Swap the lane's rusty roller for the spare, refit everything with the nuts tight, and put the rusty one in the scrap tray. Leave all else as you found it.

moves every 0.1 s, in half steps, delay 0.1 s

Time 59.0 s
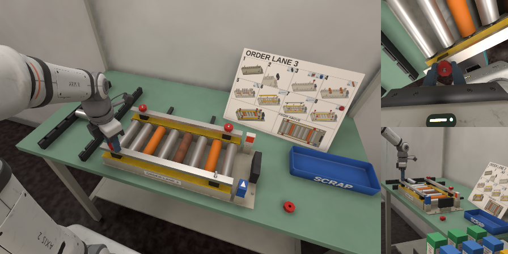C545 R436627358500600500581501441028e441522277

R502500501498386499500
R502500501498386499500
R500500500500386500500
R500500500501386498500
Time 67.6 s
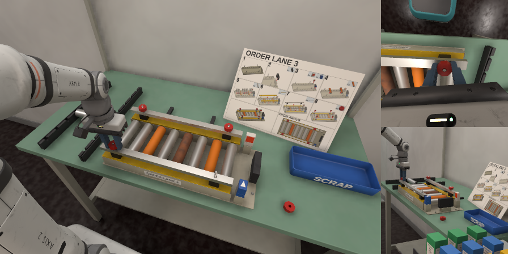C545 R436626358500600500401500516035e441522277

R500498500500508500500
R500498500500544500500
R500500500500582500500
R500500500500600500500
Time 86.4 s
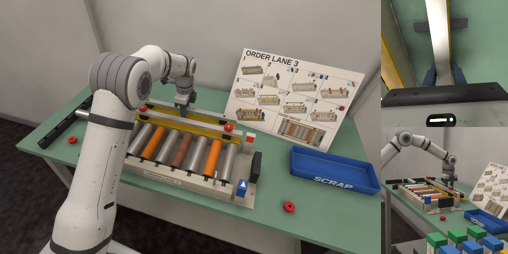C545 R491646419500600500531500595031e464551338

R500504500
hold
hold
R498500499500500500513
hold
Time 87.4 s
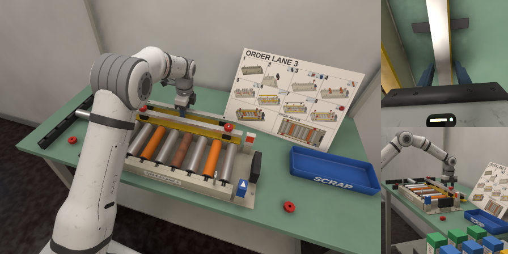C545 R491648419500600500531500595044e464552339

R501462498500502500500
R500444500500510500500
R500438500500518500500
R500436500500526500500
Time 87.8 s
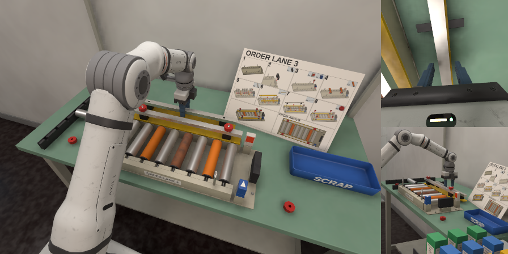C545 R491639419500600500535500594044e464550337

R500436500500534500500
R499440497500536500500
R499446494500536500500
R499452487500536500500
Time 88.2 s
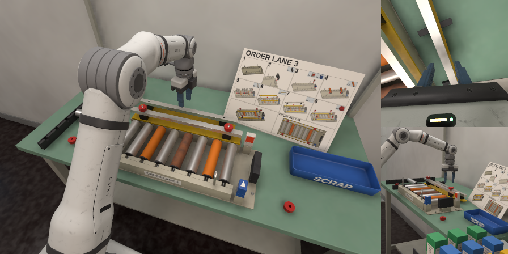C545 R491625419500600500559500581044e462546333

R499458480500538500500
R500468471500538500500
R500476461500536500500
R498486453500536500500
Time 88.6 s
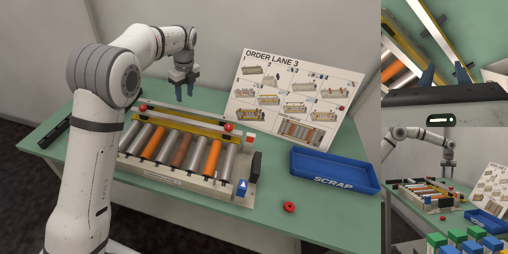C545 R491618413500600500579500561044e461541327

R497492447500536500500
R496496442500536500500
R498498438500536500500
R498498438500536500500
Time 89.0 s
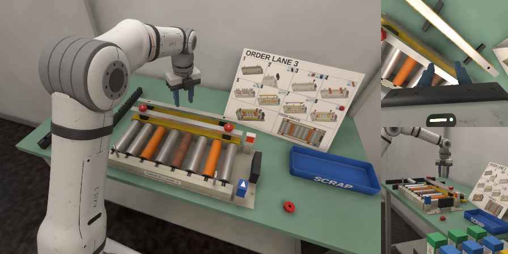C545 R491617403500600501591499541044e459536319

R498500438500536500500
R497500437499536502500
R498500438499536502500
R498498438500536500500
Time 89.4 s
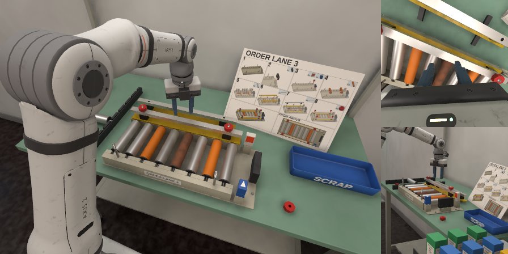C545 R491617388500600501599500512044e456529306

R498500438498536499500
R497502437498538499500
R498508438499536502500
R498526443500534500500
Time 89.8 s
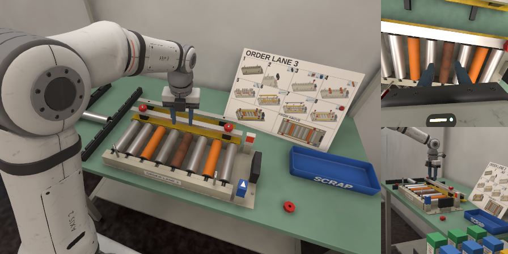C545 R490617376500600500599500488044e454526298

R499550448500532500500
R498576467500520500500
R500586486500508500500
R499578497
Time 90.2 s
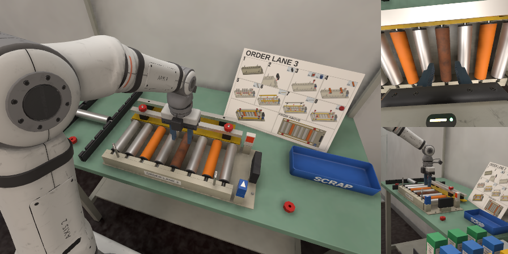C545 R490632367500600501595500470044e454526296

R500560500
R500544500500500500500
R500534500
R500520500
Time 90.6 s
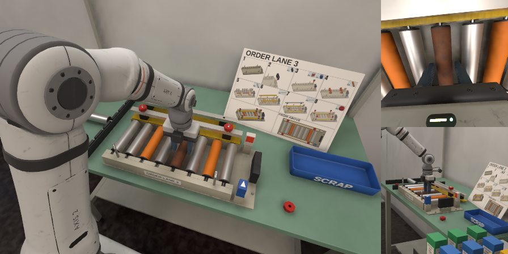C545 R490642367500600500595500469044e456527300

R500508500
hold
hold
R500500500500500500460
R498500499500500500460
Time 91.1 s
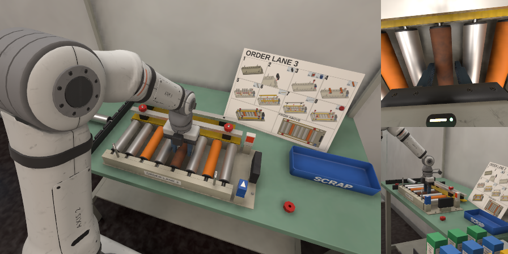C545 R490644367500600500595500469044e457528302

R500500500500500500460
R500498500500500500460
hold
hold
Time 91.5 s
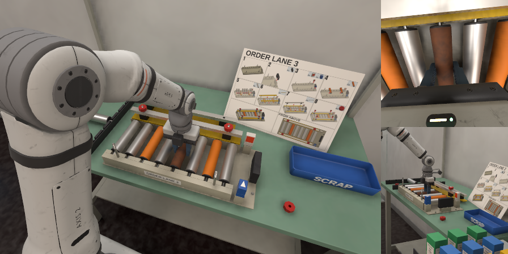C545 R490644367500600500595500469035e457528302

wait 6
R500494500497500501500
R500490500493500503500
R499488497491500503500
R499486497488500504500
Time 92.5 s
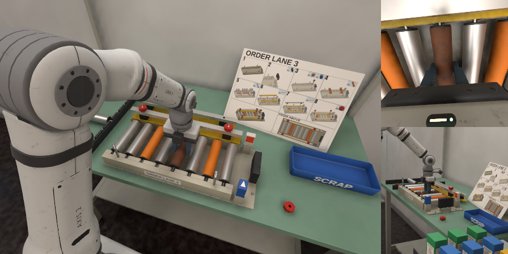C545 R490643367499600497595500469035e457528302

R498484499485500504500
R500484500485500504500
R500488500488500504500
R499492497493500503500
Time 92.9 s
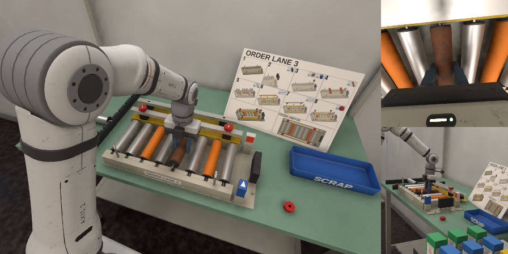C545 R490640367496599487595500469035e458529305

R498494492
R494494484
R494494481
R495494482
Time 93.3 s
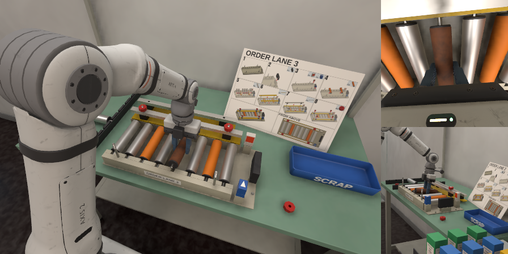C545 R489639365495599485595500469035e458529305

R497492486
R497488491
R498474499503500499500
R501458503507500497500
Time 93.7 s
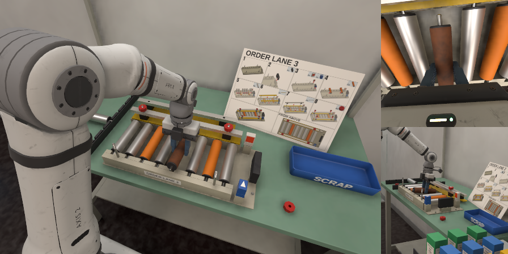C545 R489636362496599486595500469035e456527301

R501430506513500495500
R503410507519502494500
R507400507519508494500
R517404504515514496500
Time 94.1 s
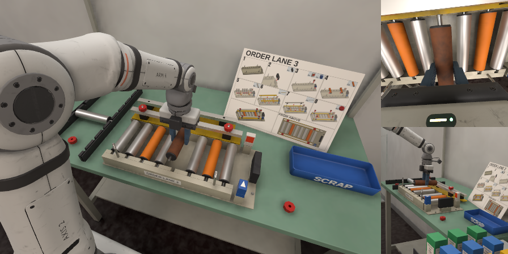C545 R489621364499600496595500468035e452525292

R546432500511524498500
R576464491509532497500
R598488487508536498500
R607496485508536498500
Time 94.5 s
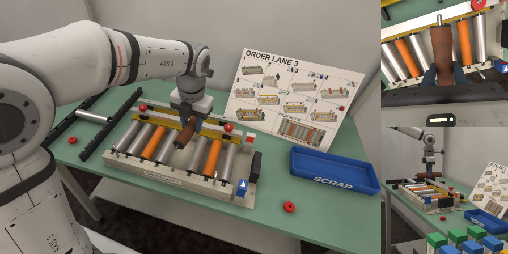C545 R503609363501600505585502448035e452524286

R611500483508536498500
R612502484507536500500
R612502484509536501500
R612502484510536500500
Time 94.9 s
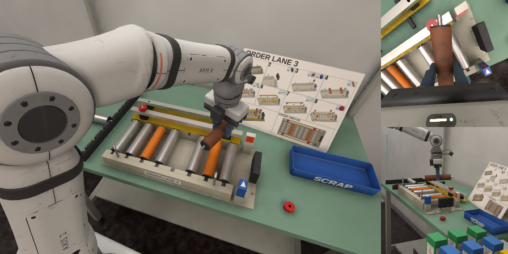C545 R524609360502599510571505430035e459525290

R611500483510536500500
R611500483509536501500
R612502484508536503500
R612502484508536503500
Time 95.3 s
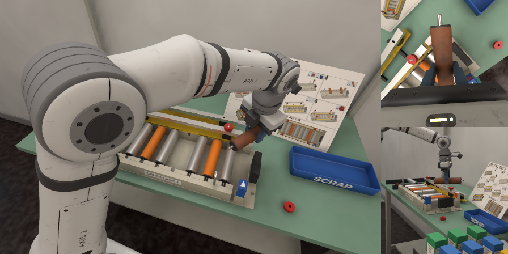C545 R551610356505599516547512413035e474530294

R609502485511536502500
R609506485511536502500
R609512485511534502500
R608518487511534505500
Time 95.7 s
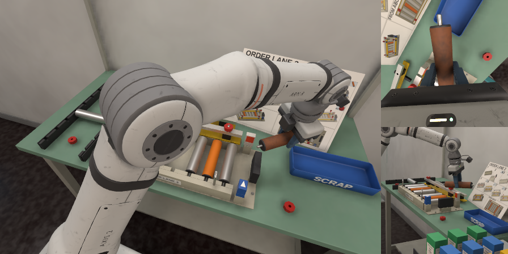C545 R574611353507597522523520405035e490538297

R607524485511536505500
R607530485511536505500
R604536486511534505500
R603540488511534505500
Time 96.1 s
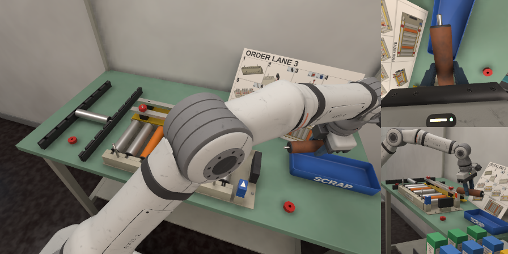C545 R594616351508596527500527404035e502547298

R598540487510534507500
R588538488510530507500
R567530490509522504500
R544518496506516502500
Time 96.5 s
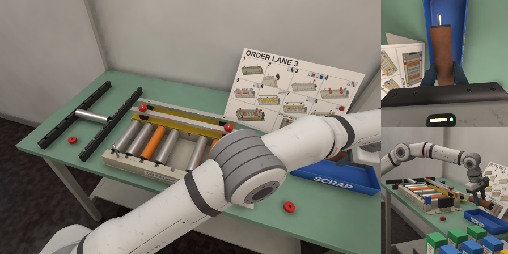C545 R614625348509595531476533409035e519565298

R520506499
hold
hold
hold
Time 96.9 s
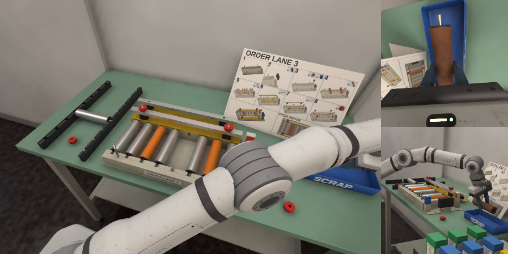C545 R618627348511594533472534410035e523572298

R497512508499500502500
R495530518496498502500
R495552525
R499566526497500501500
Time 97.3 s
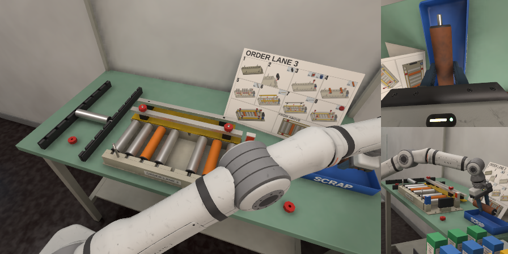C545 R617631350509595531472532410035e524573300

R501566523497500501500
R505560521
R505542513
R503528507
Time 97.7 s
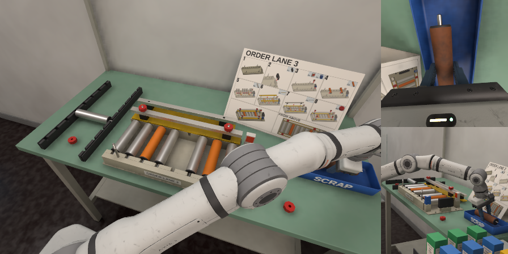C545 R618646355509595529472531409035e526581304

R499514504
R501506503500500500510
R500500500500500500508
hold
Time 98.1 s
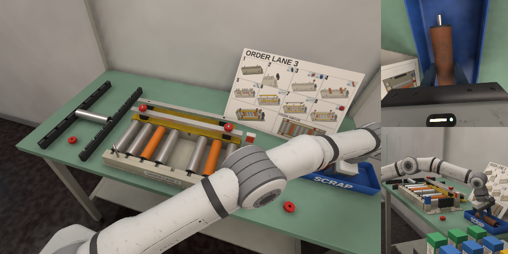C545 R618648356509595530472531409039e527582304

hold
hold
hold
R500500500
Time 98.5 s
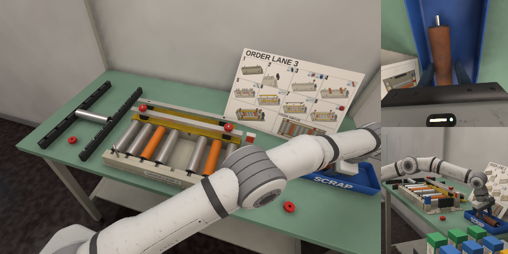C545 R618648356509595530472531409043e527582304

R500498500
R498484496
R495464489
R494442481
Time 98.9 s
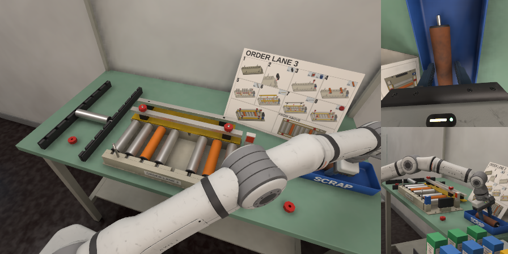C545 R618645355509595530472531409043e527581304

R490426476499500502521
R476410481497500501500
R460406492496500502500
R435420514496500502500
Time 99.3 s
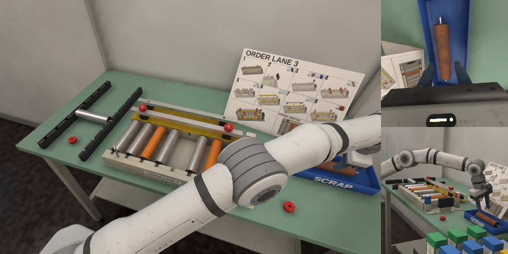C545 R613627351509596528472530409053e521569301

R417444533494500501500
R404460546494500501500
R401468549496500502500
R402476545496500502500
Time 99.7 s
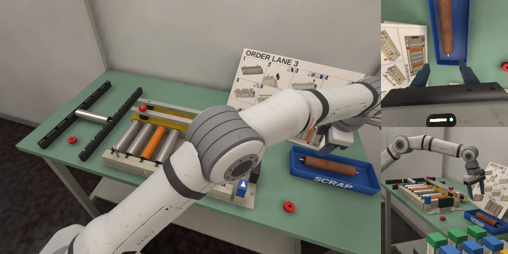C545 R596618358508596525471527408064e510556303

R399480542496500502500
R394486539496500502500
R393492536496500502500
R393496533496500502500
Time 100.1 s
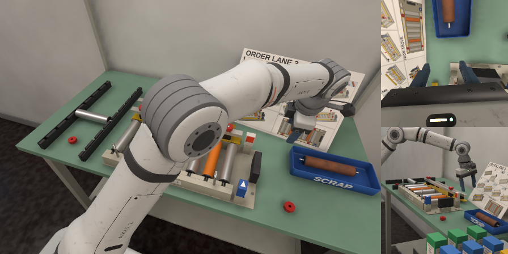C545 R574614367507597523471524407064e495544304

R392496531496500502500
R392498528496500502500
R390498529496500502500
R390500529496500502500
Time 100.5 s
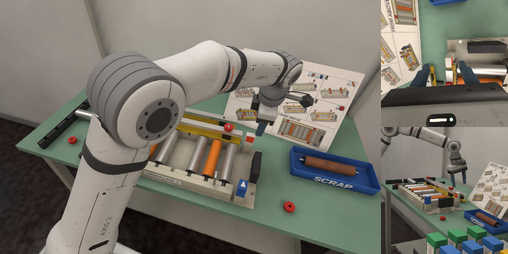C545 R551614373507598520470521407064e480536303

R392500531496500502500
R390500529496500502500
R390500529496498502500
R393498529496498502500
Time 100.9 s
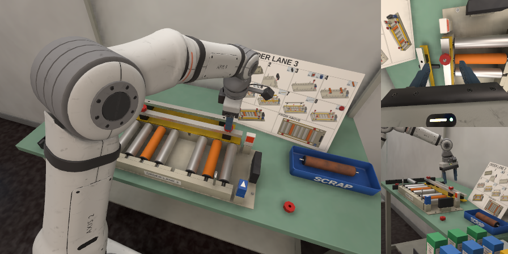C545 R528614380506598517470518406064e468531302

R392498531496500502500
R390500529496500502500
R390500529498500503500
R392500531498500503500
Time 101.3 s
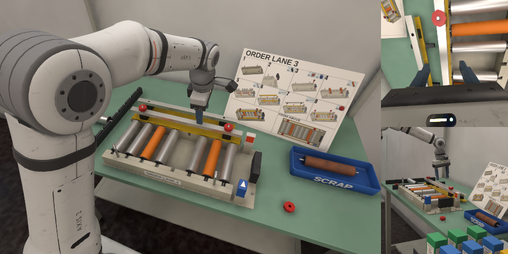C545 R505614386505599514471515406064e459528301

R392500531496500502500
R390500529496500502500
R390500529496500502500
R390500529496500502500
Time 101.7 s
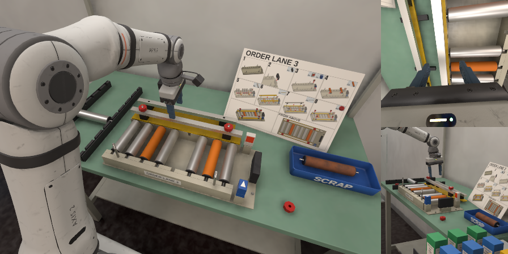C545 R479614393504599511470512405064e451527302

R392500531496500502500
R392500531498500503500
R392500531498500503500
R390500529496500502500
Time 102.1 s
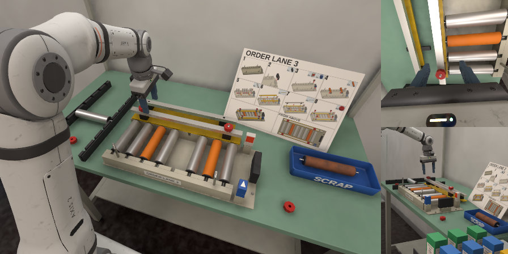C545 R458614398503600509470509405064e446528305

R392498531496500502500
R390500529496500502500
R390500529496500502500
R390504529496500502500
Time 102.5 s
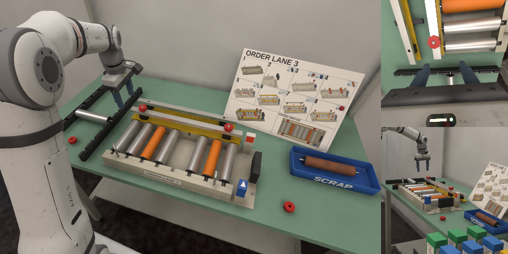C545 R432614405503600505470506405064e438531313

R393508529498500503500
R395516530498500503500
R396524528496500502500
R402532527496500502500
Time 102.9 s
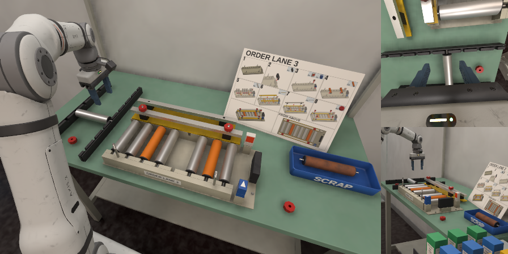C545 R412616410501600503470503405064e432535319

R408536525496500502500
R432532519
R455524513
R478512507501500503500
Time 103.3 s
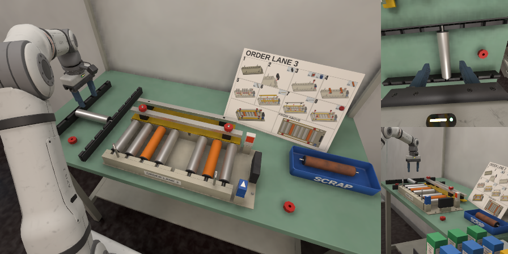C545 R395623415501600500469500405064e423542329

R492506502
hold
hold
hold
hold
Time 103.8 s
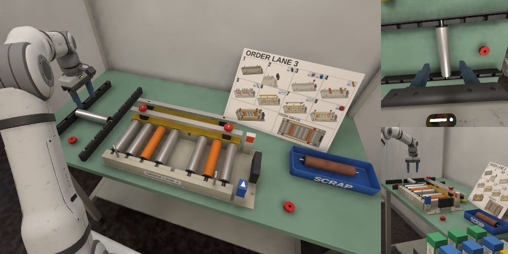C545 R393625416500600500469500405064e422543330

R500514500500500500484
R498532499
R497556501
R497570501
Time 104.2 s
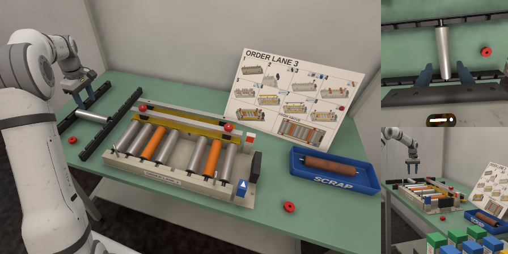C545 R393629416500600500469500405048e422544331

R500568500
R500556500
R501544498
R500534500
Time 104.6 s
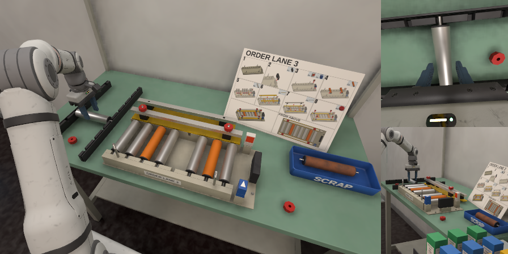C545 R393643416500600500469500405048e420547334

R500520500
R500508500
hold
R500500500500500500460
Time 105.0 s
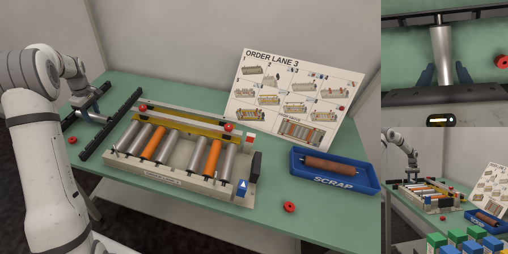C545 R393647416500600500469500405048e420548336

R500500500500500500460
R500500500500500500460
R500498500500500500460
R500498500500500500463
hold
